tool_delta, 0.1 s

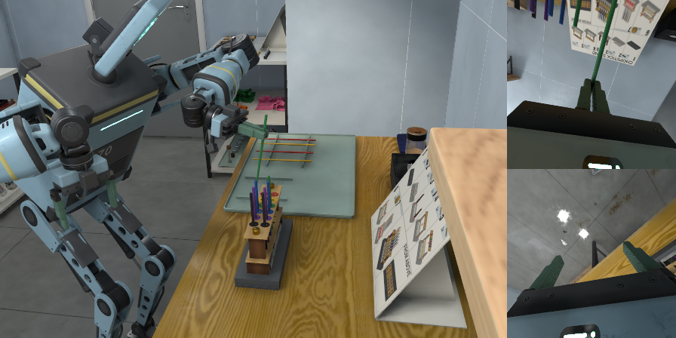R -401 571 965, 0 100 0, 71 0 70, 110. L -2 484 1169, 86 17 -48, 48 3 88, 6. Base. Camera 804, -2 45 90, 100 5 0

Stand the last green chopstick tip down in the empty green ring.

R500500500500500500500 L491459506502485502494
